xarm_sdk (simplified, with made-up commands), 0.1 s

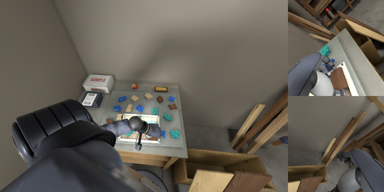R 487 -363 438, 0 0 -100, 100 0 0, 96, tips 15 -12 123, 21 106 124, 4 106 125, -13 107 122, -28 104 102. L 340 163 35, 8 6 -100, -64 77 0, 34, tips 15 -13 124, 15 -78 125, 6 -45 63, -10 -43 55, -22 -42 51. Head 40 50. Camera 109 50 736, 49 41 -77, 64 -77 0
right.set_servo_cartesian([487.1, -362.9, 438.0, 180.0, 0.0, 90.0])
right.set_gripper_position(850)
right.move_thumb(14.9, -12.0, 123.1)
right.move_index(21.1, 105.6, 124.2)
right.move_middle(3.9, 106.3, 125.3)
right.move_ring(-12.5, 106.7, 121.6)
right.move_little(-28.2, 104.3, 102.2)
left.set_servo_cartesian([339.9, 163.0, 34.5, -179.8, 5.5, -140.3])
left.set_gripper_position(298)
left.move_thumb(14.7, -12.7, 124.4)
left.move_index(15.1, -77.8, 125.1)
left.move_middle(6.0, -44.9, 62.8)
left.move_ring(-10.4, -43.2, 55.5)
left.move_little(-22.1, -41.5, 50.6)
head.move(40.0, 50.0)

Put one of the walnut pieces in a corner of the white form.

right.set_servo_cartesian([487.4, -363.1, 437.8, 180.0, 0.0, 90.0])
left.set_servo_cartesian([340.0, 163.1, 33.6, -179.9, 5.5, -139.6])
left.set_gripper_position(172)
left.move_thumb(14.7, -19.7, 124.4)
left.move_index(15.1, -71.8, 125.1)
left.move_middle(6.1, -45.0, 62.7)
left.move_ring(-10.6, -43.5, 55.4)
left.move_little(-21.6, -41.5, 51.0)
